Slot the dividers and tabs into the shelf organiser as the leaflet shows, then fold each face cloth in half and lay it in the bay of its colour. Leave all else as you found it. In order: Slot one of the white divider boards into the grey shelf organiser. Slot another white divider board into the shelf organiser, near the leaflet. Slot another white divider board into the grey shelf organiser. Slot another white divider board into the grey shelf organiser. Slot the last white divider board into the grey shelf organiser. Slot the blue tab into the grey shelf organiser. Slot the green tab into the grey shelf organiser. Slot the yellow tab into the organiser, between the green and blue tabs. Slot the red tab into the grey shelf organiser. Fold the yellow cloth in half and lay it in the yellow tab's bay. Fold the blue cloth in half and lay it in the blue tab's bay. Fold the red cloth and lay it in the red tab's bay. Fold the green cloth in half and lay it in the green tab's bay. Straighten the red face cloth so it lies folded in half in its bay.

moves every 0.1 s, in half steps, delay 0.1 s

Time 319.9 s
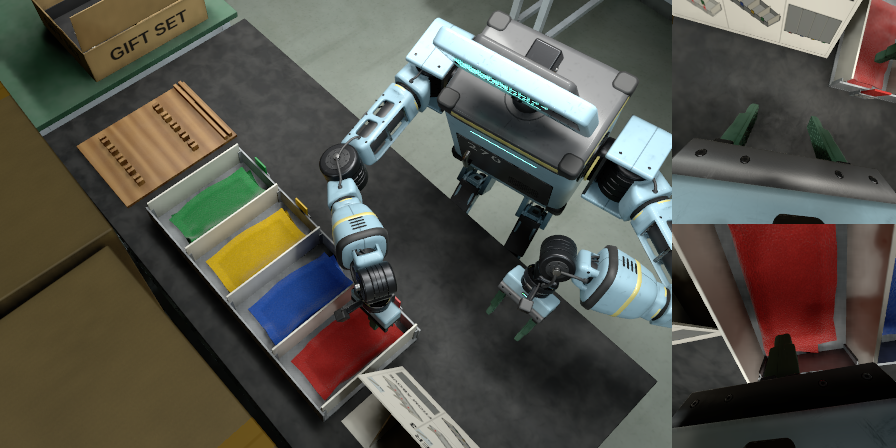C561 R521857383503600494435507576000e506811461 L591829371469591474435500576070e680792362

R502542501
R502534501
R502524501
R500518503
hold
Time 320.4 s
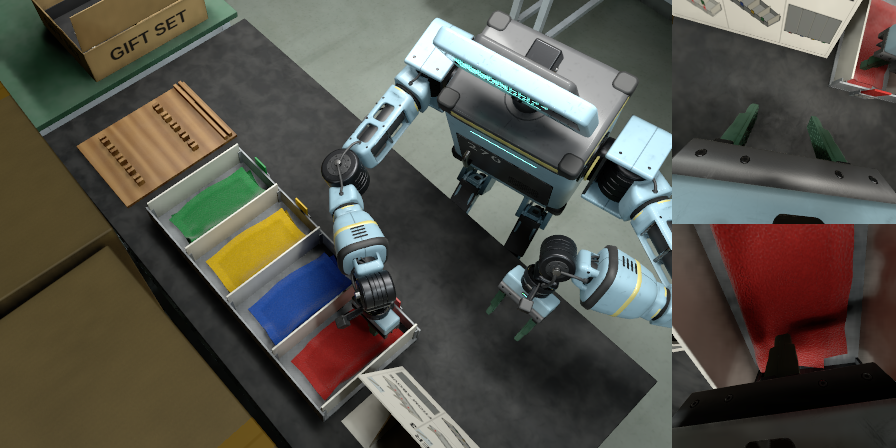C561 R521867383503600494435506576000e507815462 L591829371469591474435500576070e680792362

hold
hold
hold
R500502500
hold
hold
R500502500
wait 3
R501502498
R502502497
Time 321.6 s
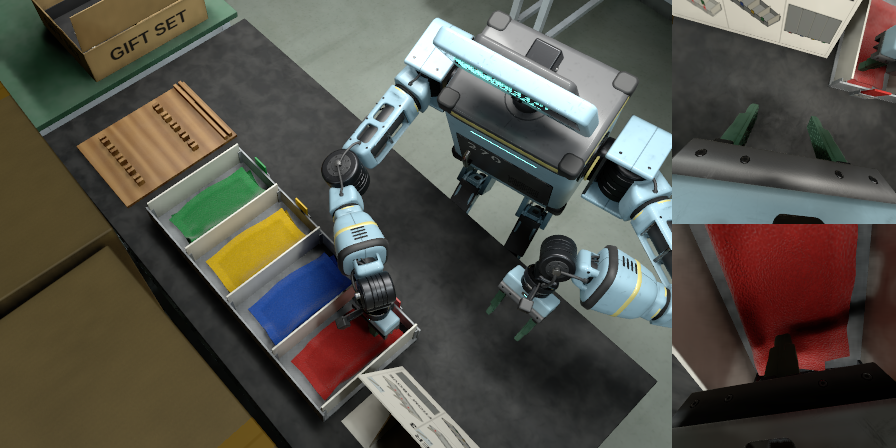C561 R521868383503600494435507576000e507816462 L591829371469591474435500576070e680792362

R505502497
R507502495
R507502495
R505500494
R504500495
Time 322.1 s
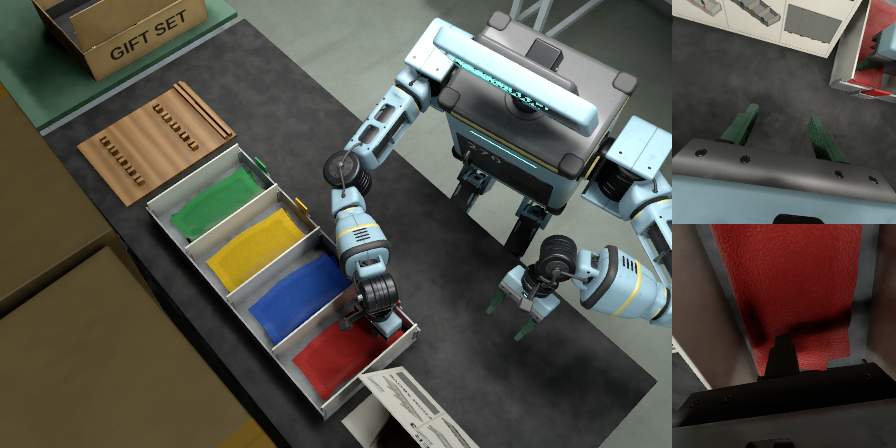C561 R523868382503600494435506576000e509816460 L591829371469591474435500576070e680792362

hold
R500502500
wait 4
R500504500
R494504501
R492502501
R490502503
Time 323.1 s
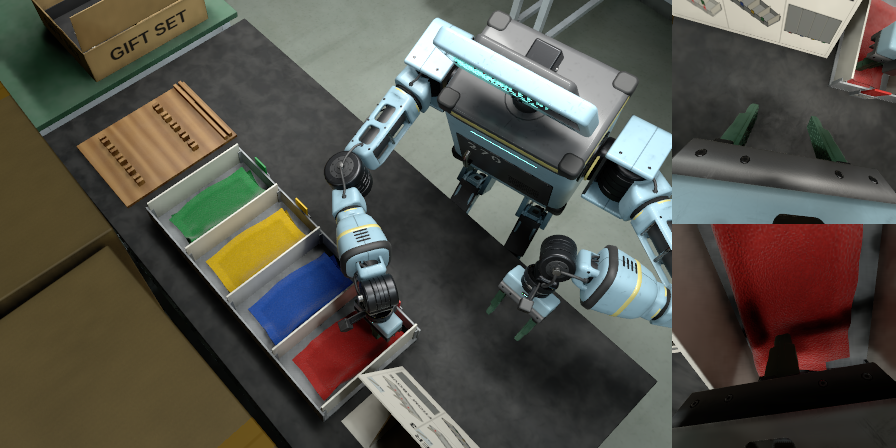C561 R522868382503600494435507576000e509816461 L591829371469591474435500576070e680792362

R489502504500502500500
R488502503
R488504503500500500500
R490502503
R493502502
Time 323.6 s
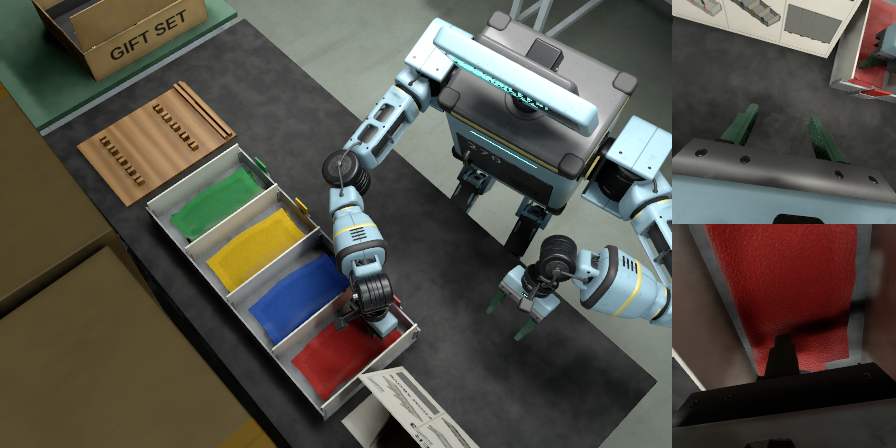C561 R520868382503600493435507576000e507816462 L591829371469591474435500576070e680792362

hold
R497504500
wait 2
R498496499
R497492500
R499488502
